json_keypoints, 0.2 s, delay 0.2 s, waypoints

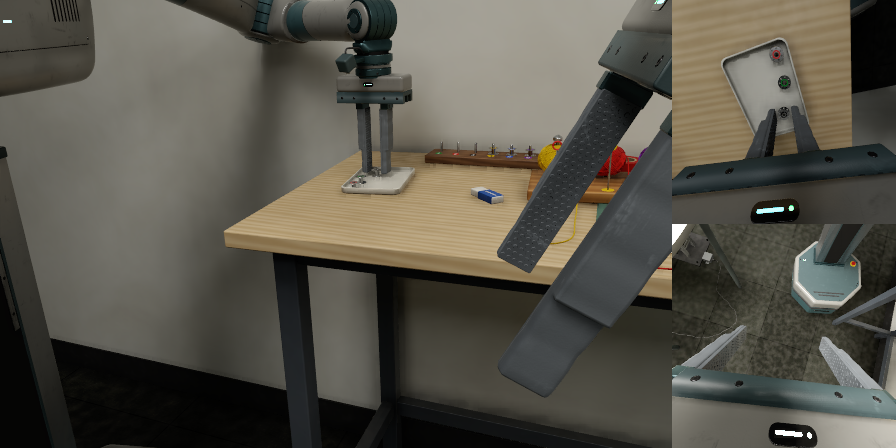R 639 -368 142, -47 2 -88, 8 100 -2, 128. L 472 405 23, 0 0 -100, -95 31 0, 26. Base. Camera 593 -671 289, -18 93 -33, 98 17 -6
{"right": {"points": [695.1, -370.5, 247.8, 632.8, -441.5, 143.2, 644.9, -294.1, 140.5]}, "left": {"points": [472.8, 404.5, 143.2, 450.3, 411.6, 23.3, 494.5, 397.4, 23.1]}, "base": [0.0, 0.0, 0.000]}

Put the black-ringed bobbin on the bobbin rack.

{"right": {"points": [694.8, -370.3, 248.3, 632.4, -441.3, 143.6, 644.5, -293.8, 141.1]}, "left": {"points": [472.3, 404.7, 140.2, 451.9, 411.6, 20.2, 492.1, 398.1, 20.1]}, "base": [0.3, 0.1, 0.000]}
